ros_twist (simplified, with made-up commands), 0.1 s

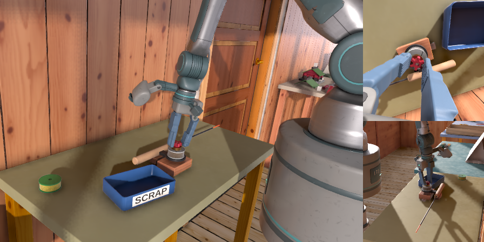R 484 17 93, 8 12 -99, 59 80 14, 29. Camera 1 755 466, 50 -80 -32, -82 -56 11

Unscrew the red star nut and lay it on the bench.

twist: {linear: {x: -0.026, y: 0.009, z: 0.001}, angular: {x: 0.00, y: 0.00, z: 1.99}}
gripper: {position: 0.001}
